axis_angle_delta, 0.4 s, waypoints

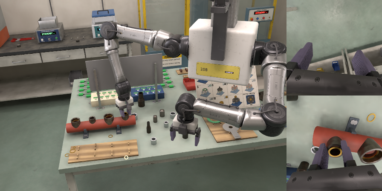R 138 -515 111, 0 0 -100, 81 -58 0, 32. L 445 -54 271, 0 0 -100, 0 100 0, 94. Base. Camera 1378 212 1045, -78 -38 -50, -41 91 -6

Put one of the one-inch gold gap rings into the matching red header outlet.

right position: 0.0 0.0 -0.1; gripper: 4.7
left position: 0.0 0.0 0.0
base: 0.0 0.0 0.0
